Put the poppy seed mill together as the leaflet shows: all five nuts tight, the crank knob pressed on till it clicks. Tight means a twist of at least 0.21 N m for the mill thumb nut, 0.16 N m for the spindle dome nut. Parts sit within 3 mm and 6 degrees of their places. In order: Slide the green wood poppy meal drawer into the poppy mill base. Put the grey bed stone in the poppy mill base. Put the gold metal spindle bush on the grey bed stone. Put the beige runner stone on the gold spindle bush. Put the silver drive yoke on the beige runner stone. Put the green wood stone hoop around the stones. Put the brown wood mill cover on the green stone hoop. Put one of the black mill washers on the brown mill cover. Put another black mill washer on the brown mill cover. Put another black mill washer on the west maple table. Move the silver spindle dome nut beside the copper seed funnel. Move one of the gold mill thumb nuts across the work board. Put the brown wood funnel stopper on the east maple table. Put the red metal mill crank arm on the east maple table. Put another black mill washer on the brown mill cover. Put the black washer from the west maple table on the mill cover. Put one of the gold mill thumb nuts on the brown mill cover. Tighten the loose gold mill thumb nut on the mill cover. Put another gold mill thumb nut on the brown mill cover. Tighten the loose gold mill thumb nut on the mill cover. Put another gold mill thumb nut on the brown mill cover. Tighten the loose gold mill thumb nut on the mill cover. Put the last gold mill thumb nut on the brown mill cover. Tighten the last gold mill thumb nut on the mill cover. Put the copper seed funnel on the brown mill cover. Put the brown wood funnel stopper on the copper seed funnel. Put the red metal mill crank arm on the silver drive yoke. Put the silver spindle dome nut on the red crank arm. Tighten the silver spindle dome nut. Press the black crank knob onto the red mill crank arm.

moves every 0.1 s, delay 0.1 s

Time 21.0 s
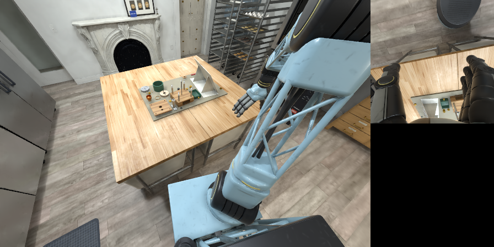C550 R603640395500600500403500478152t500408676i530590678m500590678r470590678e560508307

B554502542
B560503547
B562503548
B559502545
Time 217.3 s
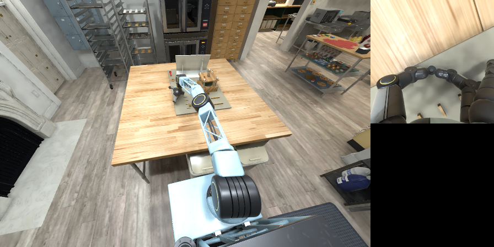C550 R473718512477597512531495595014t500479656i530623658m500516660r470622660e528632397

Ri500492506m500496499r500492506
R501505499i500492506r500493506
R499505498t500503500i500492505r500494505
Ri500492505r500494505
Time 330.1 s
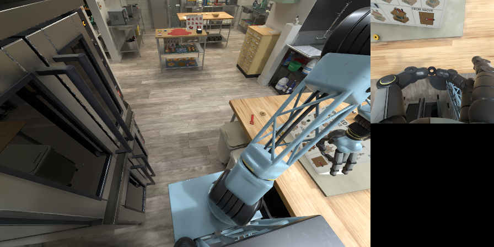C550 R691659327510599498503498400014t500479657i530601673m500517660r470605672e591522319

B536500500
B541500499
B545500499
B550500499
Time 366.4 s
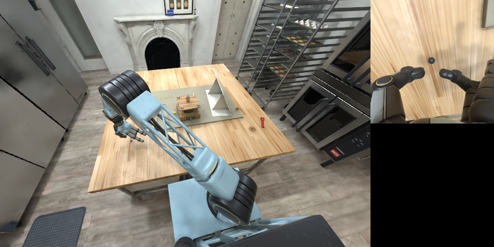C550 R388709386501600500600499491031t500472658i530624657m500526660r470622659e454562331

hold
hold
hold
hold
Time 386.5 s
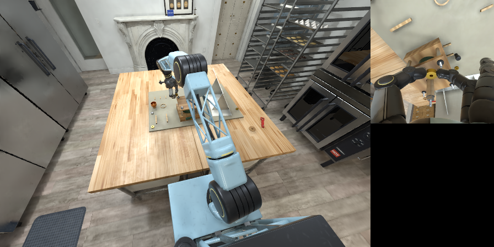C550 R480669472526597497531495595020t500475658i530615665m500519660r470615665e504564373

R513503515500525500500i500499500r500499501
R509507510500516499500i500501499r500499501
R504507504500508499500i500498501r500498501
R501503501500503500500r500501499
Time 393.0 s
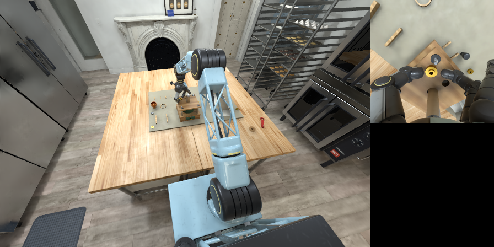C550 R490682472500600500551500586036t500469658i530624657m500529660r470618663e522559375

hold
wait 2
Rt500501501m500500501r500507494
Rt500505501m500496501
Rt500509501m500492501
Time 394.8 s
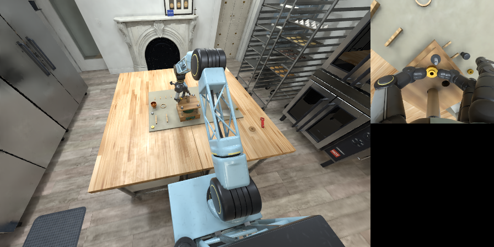C550 R490682472500600500551500586022t500476657i530607670m500521659r470607671e522559375

R500493500i500492504
R501487499
R501481499501500502500t500504499i500495502m500495498
R502471499503500505500
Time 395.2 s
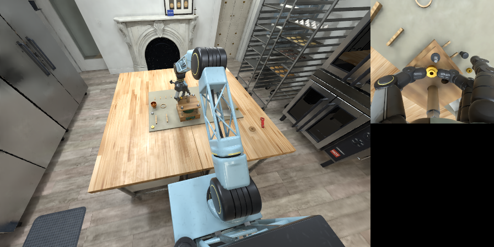C550 R490679472500600501551500586022t500475657i530598675m500520659r470603673e522558374

R504461499504500507500
R506452497505501510500
R509452496507500512500
R516460492509500516500e538464470
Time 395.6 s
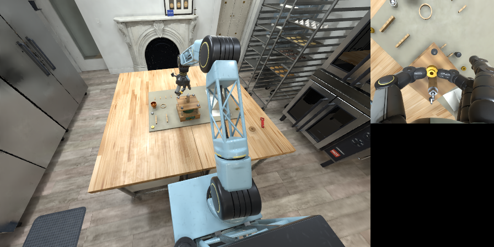C550 R491662471488599507552500586021t500476658i530596676m500520659r470603673e529547367

R523471488511500520500e543466467
R526480487512500521500e544471469
R524489488511500519500e542481477
R522496490509500517500e540489484
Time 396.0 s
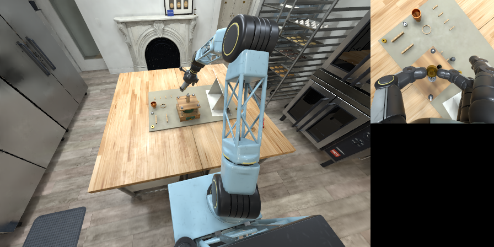C550 R499650467463590523551499586021t500476658i530596676m500520659r470603673e545533354

R521500490508500516500e541495488
R521500490508500516500e543499490
R521501490508500516500e545503492
R520502490509500515500e546507493
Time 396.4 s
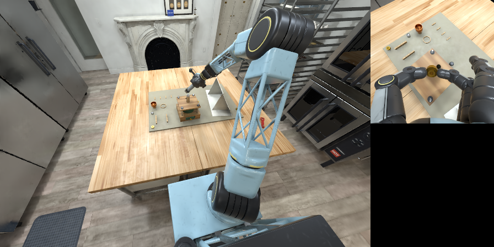C550 R507649462445576533551500586021t500476658i530596676m500520659r470603673e561529348

R519503491509500515500e546510495
R519504491509500516500e545514498
R518508491509500518500e544520503
R517514492510500519500e547528507
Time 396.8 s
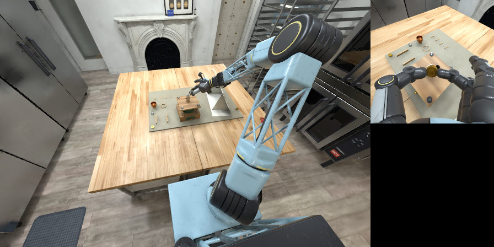C550 R514650459431558542551500586021t500476658i530596676m500520659r470603673e579532346

R516517493511500519500e546535512
R512524495512500520500e538542522
R507532497513500521500e528551533
R503539498512501521500e519558539
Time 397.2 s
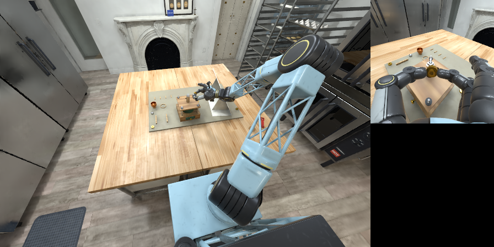C550 R519658456418531549551500586021t500476658i530596676m500520659r470603673e595545350

R502541499511501518500e510559540
R502537499508500514500e509555533
R500530499505500510500e514547521
R500521499503500506500
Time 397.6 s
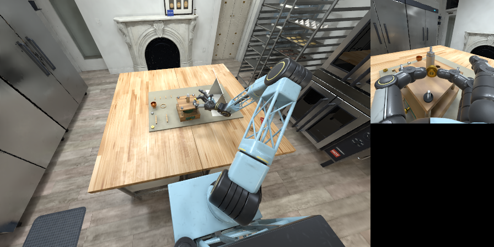C550 R520672456414505551551500586021t500476658i530596676m500520659r470603673e601567365

R500509499
hold
hold
hold
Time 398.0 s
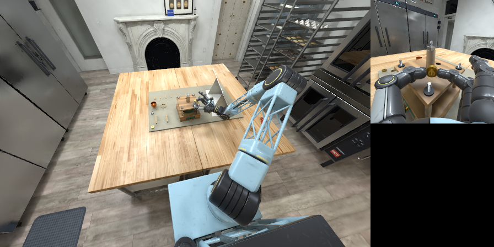C550 R520676455414500551551500586021t500476658i530596676m500520659r470603673e605576368

hold
hold
hold
R499504499
R497508498
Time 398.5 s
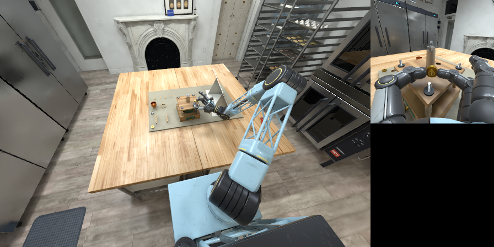C550 R520676455414500551551500586021t500476658i530596676m500520659r470603673e604576368

R497509498
R498507498
R500505499
R500504500
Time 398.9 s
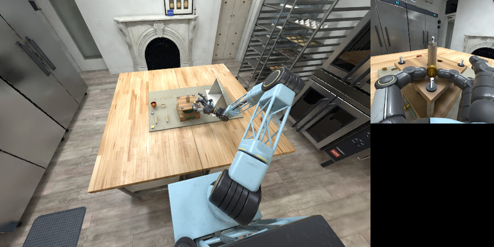C550 R519679455414500551551500586021t500476658i530596676m500520659r470603673e605578369

R500503500
hold
hold
hold
hold
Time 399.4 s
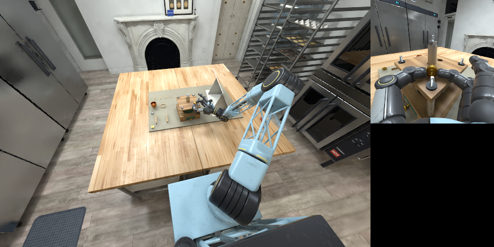C550 R519680455414501551551501586021t500476658i530596676m500520659r470603673e605579369

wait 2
R500501500501500500500t500502499m500497499r500503498
Rt500499500m500499500r500501500
Rm500501500
Rt500499500r500501499
Rt500499500m500501500
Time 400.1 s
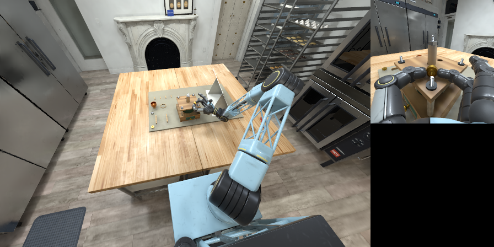C550 R519680455414500551551501586023t500475658i530596676m500521660r470603674e605579369

Rt500498500i500502499m500502500
Rt500494501i500507497m500506500r500506497
Rt500490501i500516491m500508500r500513491
Rt500490501i500516490m500506500r500514490
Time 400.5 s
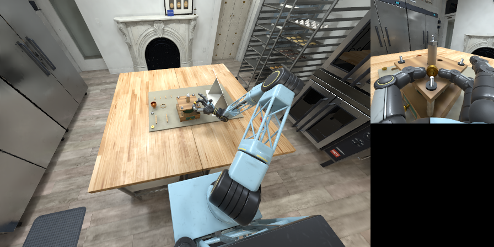C550 R519680455414500551551501586027t500474658i530598675m500524660r470604673e605579369

Rt500492500i500516489r500512491
Ri500513491r500510492
Ri500510492r500508494
Rt500499500i500506495
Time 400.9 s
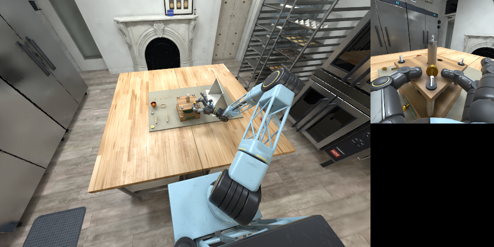C550 R519680455414500551551500586042t500465658i530618662m500530660r470619662e605579369

Rr500502498
Rt500501500
Rt500502500r500502498
Rt500502500r500504496
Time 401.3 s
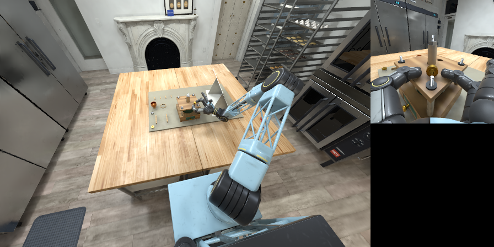C550 R519680455414500551551500586042t500464658i530624657m500530660r470622660e605579369

Rt500503500
R499499501
R498496503t500503500
R498493503499500498500
R499491502497500495500
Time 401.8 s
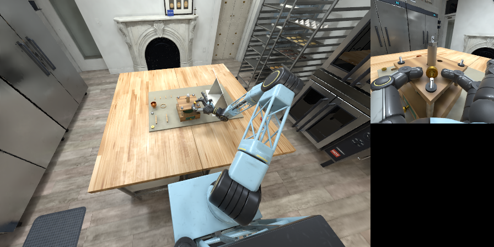C550 R519679455414500551551500586039t500468658i530624657m500530660r470622659e604579369

R499490500495500490500
R499490500492500486500
R499490500489500482500e473450483
R499492500487500478500e466447481
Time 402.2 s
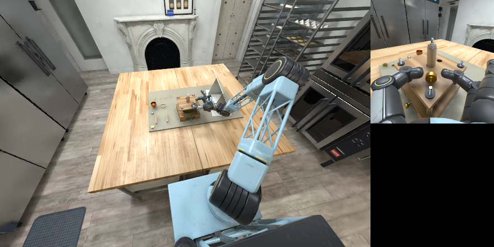C550 R518676456416518550551500586038t500468658i530624657m500530660r470622659e598567366

R499493500486500476500
R499495501485500475500
R499498500485500475500
R500499501487500477500
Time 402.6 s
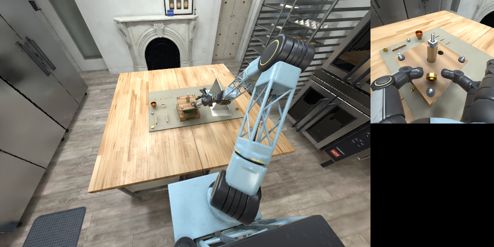C550 R519675455428554543552501586038t500468658i530624657m500530660r470622659e582546359

R499499501488499479500e453478493
R499499500488499480500e456484495
R500500500488500480500e455488497
R499500500488500480500e452492499
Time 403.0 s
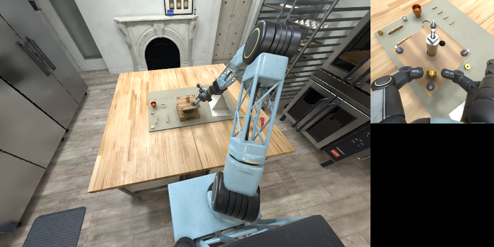C550 R520675455447579531551501586038t500468658i530624657m500530660r470622659e563536356

R498501500488500479500e451496502
R499500500488499479500e451500504
R499501500487499478500e452505506
R500501500487500478500
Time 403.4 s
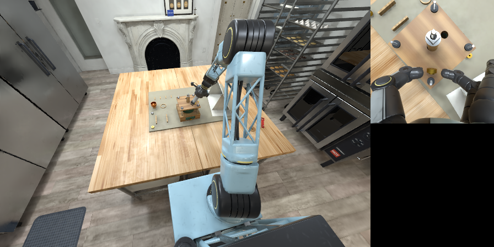C550 R520675455471594517551501586038t500468658i530624657m500530660r470622659e545534356

R500501500489500480500
R499501499491500484500
R500502499493500488500
R501501500495499492500
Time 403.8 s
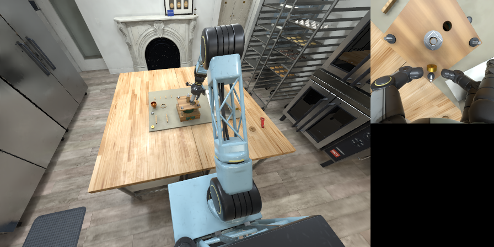C550 R521675455495600503552500585038t500468658i530624657m500530660r470622659e527538359

hold
R500501499
hold
hold
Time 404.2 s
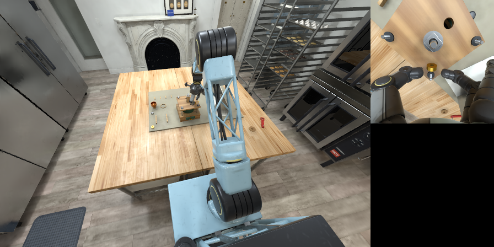C550 R521675455500600500551500586038t500468658i530624657m500530660r470622659e523540361

hold
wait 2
R499505500500502500500
R498510501500503500500
R499511501
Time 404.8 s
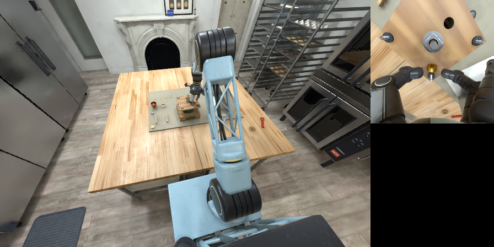C550 R521676455500600500553500585038t500468658i530624657m500530660r470622659e522541361

R500510500
R500509499
R500507500
R500504501
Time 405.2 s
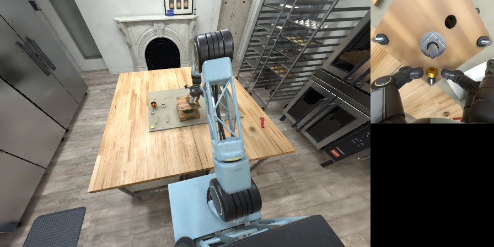C550 R520681455500600500553500585038t500468658i530624657m500530660r470622659e522543363

hold
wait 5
Rt500503500m500497500r500503497
Rt500506500m500493500
Rt500509500m500494500
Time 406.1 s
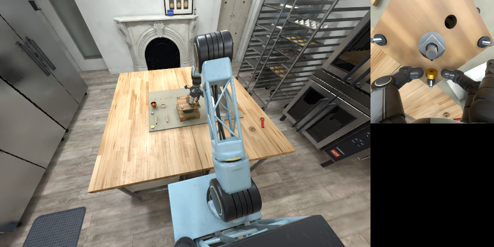C550 R521681455500600500553500585037t500469658i530624657m500529660r470622660e522544363

Rt500503500m500495500
Rt500502500m500495500
Rt500502500
Rm500499500
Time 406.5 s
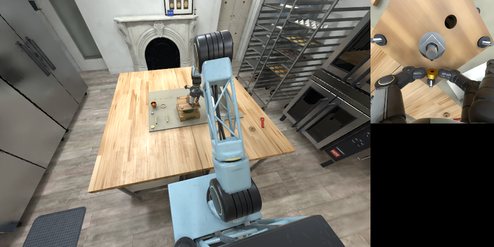C550 R521681455500600500553500585024t500475658i530624657m500522660r470621660e522544363

Rt500499499m500498499r500503497
Rt500501498i500496503m500495497r500501499
Rt500503497i500493506m500492496r500497503
Ri500492506r500494505
Rt500504499i500492506m500493498r500492506
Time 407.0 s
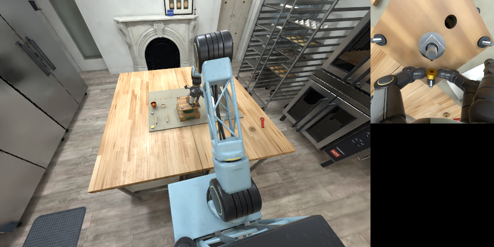C550 R521681455500600500553500585022t500475657i530619661m500520659r470618663e522544363

Rt500504499i500492506r500492506
Ri500492505r500494504
Rt500505498i500492505m500492497r500496503
R500499500i500492505r500497502
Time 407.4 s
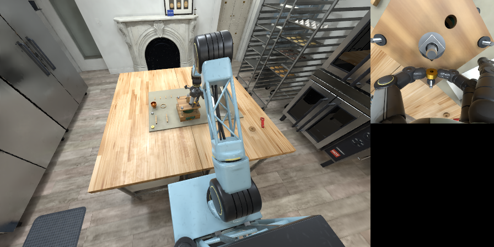C550 R521681455500600500553500585021t500475657i530609668m500520660r470610669e522544363

R500496500i500492505r500497502
R500493500501500501500i500492505r500499501
R500490500502500503500i500492504r500499501
R501489499504500506500r500500499
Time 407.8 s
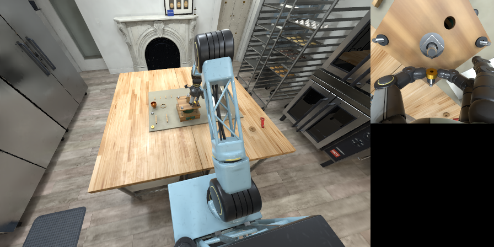C550 R521679455499600501553500585021t500475657i530600674m500520660r470608670e522543362

R501489499506500510500
R501491499508500514500i500498501r500499500
R500494500511501518500r500494503e537486489
R501496500512501520500r500492504e537488490
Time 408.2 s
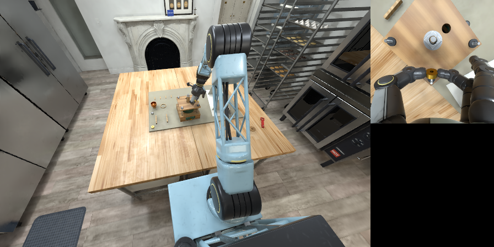C550 R520676455483598510553500585021t500475657i530595676m500520660r470606671e531537359

R501498499512500519500e538493493
R501499500512500519500r500494503e540497496
R501501500512500519500e542501499
R501500500512500519500e542504501
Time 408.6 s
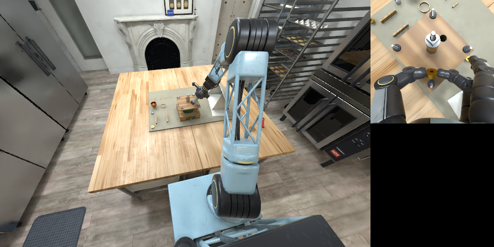C550 R519675456459587526554500584021t500475657i530595676m500520660r470598675e546534355

R501500499511500519500e540508503
R501501499512501519500e537512506
R501501500513501520500
R501501500513500521500
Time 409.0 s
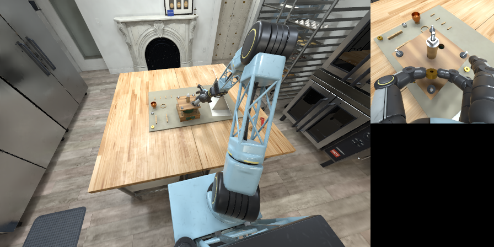C550 R518675456439568539554500584021t500475657i530595676m500520660r470596676e561536356

R502501500514500523500e547530513
R502501500515500525500
R501503500515500524500
R502504500515501523500
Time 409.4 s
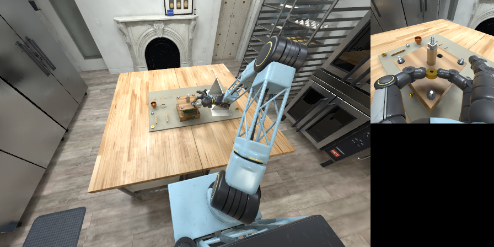C550 R518674456421537549553500585021t500475657i530595676m500520660r470596676e580548361

R501506499513501521500e544552516
R500506499511500518500e539550513
R501505499508500513500e527540510
R501504500505500509500
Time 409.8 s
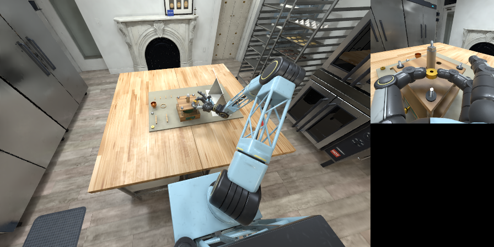C550 R518675456416507554554500584021t500475657i530595676m500520660r470596676e596567368

R499502499503500505500
R499501499
hold
hold
